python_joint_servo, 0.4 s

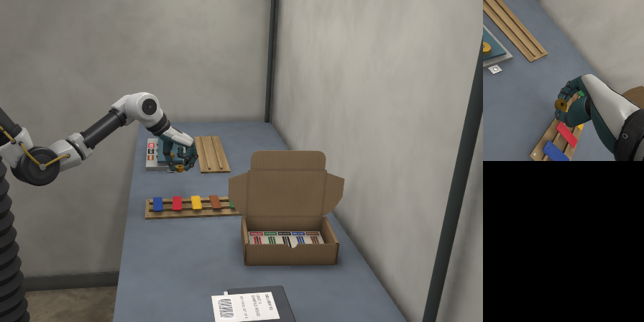R joints 21 15 94 2 -80 21, 540 -354 95, 0 0 -100, 93 -36 0, 23, tips 15 28 124, 24 65 125, 6 66 125, -10 43 56, -22 42 51. Torso joints 421. Base. Camera -321 -1393 652, 68 63 -37, 69 -73 3
arm.servo_j([0.369, 0.258, 1.636, 0.027, -1.391, 0.359])
arm.gripper.move(0.023)
arm.move_thumb(0.015, 0.028, 0.124)
arm.move_index(0.024, 0.065, 0.125)
arm.move_middle(0.006, 0.066, 0.125)
arm.move_ring(-0.010, 0.043, 0.056)
arm.move_little(-0.022, 0.042, 0.051)
torso.move(0.421)
base.move(0.000, 0.000, 0.000)

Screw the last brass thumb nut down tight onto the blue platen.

arm.servo_j([0.504, 0.125, 1.500, 0.097, -1.350, 0.033])
arm.gripper.move(0.008)
arm.move_thumb(0.016, 0.042, 0.120)
arm.move_index(0.023, 0.059, 0.123)
arm.move_middle(0.006, 0.060, 0.123)
arm.move_ring(-0.011, 0.042, 0.056)
